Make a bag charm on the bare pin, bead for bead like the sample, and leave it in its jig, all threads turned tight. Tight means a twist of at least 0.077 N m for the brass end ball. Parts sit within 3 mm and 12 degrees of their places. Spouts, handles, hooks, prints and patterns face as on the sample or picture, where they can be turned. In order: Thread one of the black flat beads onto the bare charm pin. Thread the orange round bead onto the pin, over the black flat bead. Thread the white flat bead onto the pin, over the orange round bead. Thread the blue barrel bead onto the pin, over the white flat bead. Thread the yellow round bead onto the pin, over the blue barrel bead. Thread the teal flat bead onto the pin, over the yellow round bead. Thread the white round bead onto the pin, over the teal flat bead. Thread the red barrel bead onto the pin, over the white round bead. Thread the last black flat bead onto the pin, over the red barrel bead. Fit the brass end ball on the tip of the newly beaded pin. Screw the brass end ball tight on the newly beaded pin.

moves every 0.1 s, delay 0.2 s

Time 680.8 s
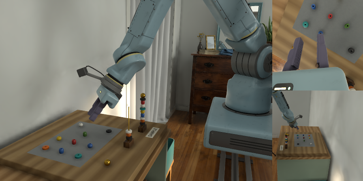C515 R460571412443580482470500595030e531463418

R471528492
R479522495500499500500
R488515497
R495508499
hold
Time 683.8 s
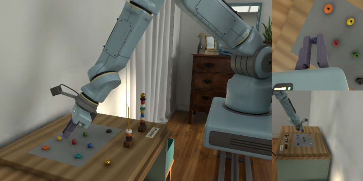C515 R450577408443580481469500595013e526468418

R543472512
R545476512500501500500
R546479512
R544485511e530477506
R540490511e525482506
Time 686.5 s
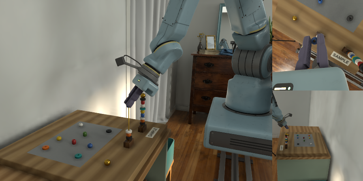C515 R492561418442580482470500595013e553446417

hold
R500500500
R500507500
R500517500
R499527500
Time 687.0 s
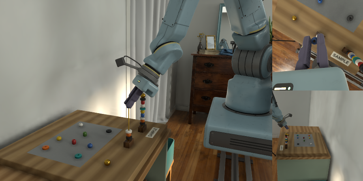C515 R492562418442580482470500595013e552447416

R500533500
R500531500
R500524500
R500514500
R500507500500500500510
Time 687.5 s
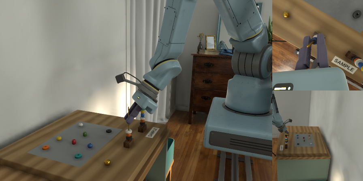C515 R492576418443580482470500595013e541459408

R501502500500500500508
hold
R500500500
hold
hold
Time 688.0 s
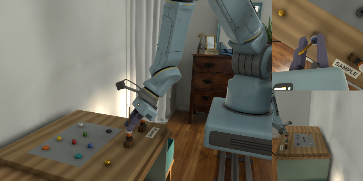C515 R492579418442580482470500595021e539461407

R499494502500500500511
R499486503
R500473503
R499464501
R491462502
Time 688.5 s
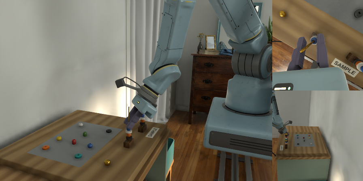C515 R491575418442580482470500595032e543456410

R480467503
R466485506500501500500
R455503508500502500500
R450515508500502499500
R451517509500502500500
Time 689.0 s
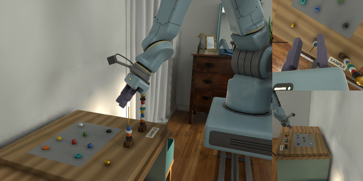C515 R481561420442580483471500596032e546449421

R453520509
R454523508500502500500
R454525508
R456526507499502500500e466532516
R460527507e469533515
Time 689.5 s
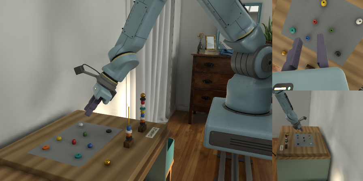C515 R454571425442580485475500597032e527464426

R466527506500501501500e474531511
R477522503500501501500e482525507
R486515502e488517504
R494507501e495508501
hold
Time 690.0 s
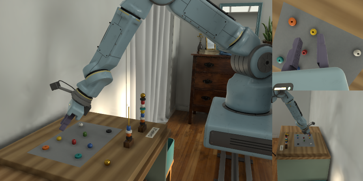C515 R436585428441580486478500597032e514478432

hold
hold
R498506497
R496512494
R496514494
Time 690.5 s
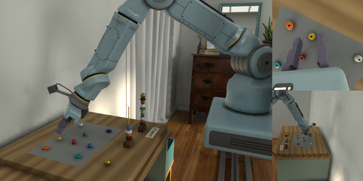C515 R435586428441580486477500597032e514480431

R497512496
R499510497
R500508498
hold
R500501501
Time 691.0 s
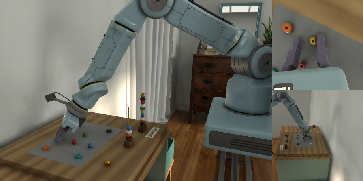C515 R434593425441580486477500597032e511485428

hold
R500500500500500500480
hold
hold
hold
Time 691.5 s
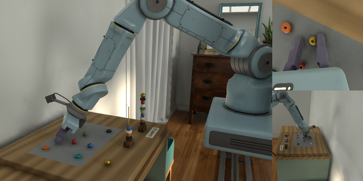C515 R434593426441580486477500597018e511485428

R500500500500500500495
hold
R500500500500500500495
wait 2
R500492500
R502482500
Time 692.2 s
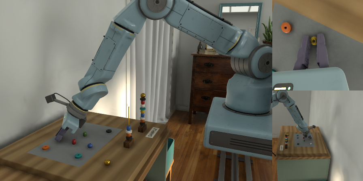C515 R434593426441580486477500597015e511485428

R510472499
R519467497500499500500
R528466495500498500500
R534468495
R539471494500499499500
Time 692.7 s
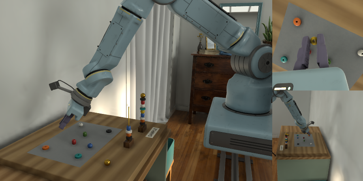C515 R442578425441580485476500597015e520471429

R542474493500498499500
R543476494500498500500
R545479494501498500500
R546482493
R546486493500499500500
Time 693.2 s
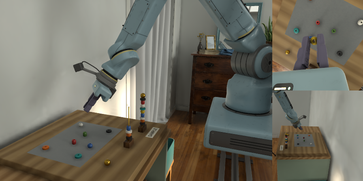C515 R464564421442580484473500596015e538454423

R542490494500498500500
R537494495
R527497496
R517499497
R507501499
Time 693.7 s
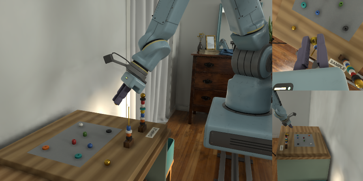C515 R485559419442580482471500596015e552446419

hold
R500500500
hold
hold
R502500499
R504500499
